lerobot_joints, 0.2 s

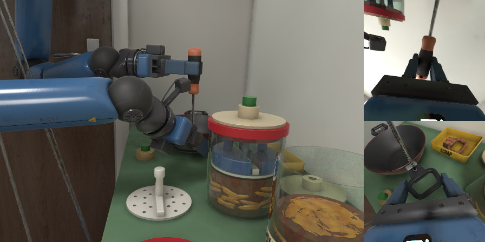R joints -2 -26 118 40 -51 130, 416 -92 57, 64 52 -57, 63 -78 -1, 83. L joints -46 -20 124 -48 -22 45, 431 -60 232, 87 -49 -3, 50 87 2, 33. Torso joints 657. Base. Camera 239 -651 252, 26 94 -23, 96 -26 3
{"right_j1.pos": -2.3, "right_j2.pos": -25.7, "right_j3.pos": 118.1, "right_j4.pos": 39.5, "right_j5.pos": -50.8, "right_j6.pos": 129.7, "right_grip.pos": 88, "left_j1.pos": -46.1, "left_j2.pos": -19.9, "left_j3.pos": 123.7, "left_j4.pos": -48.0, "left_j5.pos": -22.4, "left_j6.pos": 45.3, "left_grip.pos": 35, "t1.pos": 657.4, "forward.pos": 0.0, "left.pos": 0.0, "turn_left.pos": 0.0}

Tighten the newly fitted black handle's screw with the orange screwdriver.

{"right_j1.pos": -2.3, "right_j2.pos": -25.6, "right_j3.pos": 118.3, "right_j4.pos": 39.4, "right_j5.pos": -51.2, "right_j6.pos": 129.5, "right_grip.pos": 79, "left_j1.pos": -41.3, "left_j2.pos": -20.6, "left_j3.pos": 123.5, "left_j4.pos": -25.2, "left_j5.pos": -16.1, "left_j6.pos": 23.6, "left_grip.pos": 0, "t1.pos": 657.1, "forward.pos": 0.2, "left.pos": 0.0, "turn_left.pos": 0.0}
